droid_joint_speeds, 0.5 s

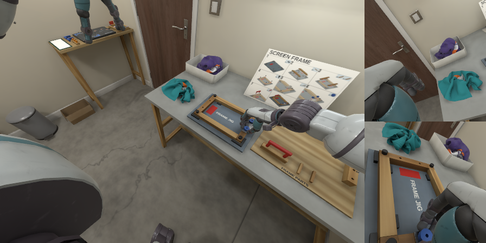R joints 104 50 -97 112 57 -46 34, 688 -87 64, -1 1 -100, 76 65 0, 16, tips 20 40 153, 34 76 154, 9 78 154. L joints 37 79 27 119 82 -95 24, 541 516 446, 0 0 -100, -100 0 0, 119, tips 21 13 152, 30 -130 154, 6 -130 154. Torso joints 451. Base. Camera 198 34 601, 55 29 -78, 46 -89 0

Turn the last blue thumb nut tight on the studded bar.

[-0.22, -0.27, 0.23, 0.13, -0.68, -1.28, 1.78, 0.99, 0.000, 0.000, 0.000, 0.000, 0.000, 0.000, 0.000, 0.000, 0.000, 0.00, 0.00, 0.00, 0.00, 0.00, 0.00, 0.00, 0.00, 0.000, 0.000, 0.000, 0.000, 0.000, 0.000, 0.000, 0.000, 0.000, -0.001, 0.000, 0.000, 0.000]
